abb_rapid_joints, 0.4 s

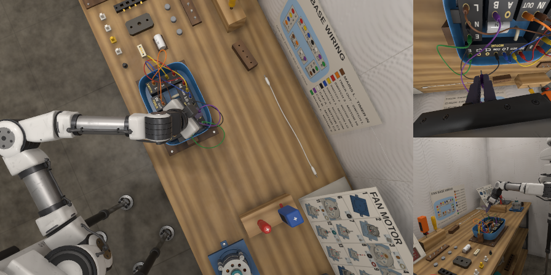R joints -69 96 85 125 -79 -67 -43, 736 7 1015, 48 -16 -86, 29 96 -1, 8. Torso joints 673. Base. Camera 621 -109 1943, 8 5 -100, 58 -82 0
MoveAbsJ [-69.2,96.4,84.5,125.1,-78.5,-67.3,-43.3], vmax, fine, tool0;
g_MoveTo 8.2;
Set_torso [673.3];
Set_base [0.0,0.0,0.0];

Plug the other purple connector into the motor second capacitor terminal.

MoveAbsJ [-72.4,91.8,90.7,128.5,-67.7,-60.2,-43.6], vmax, fine, tool0;
g_MoveTo 0.0;
Set_torso [666.2];
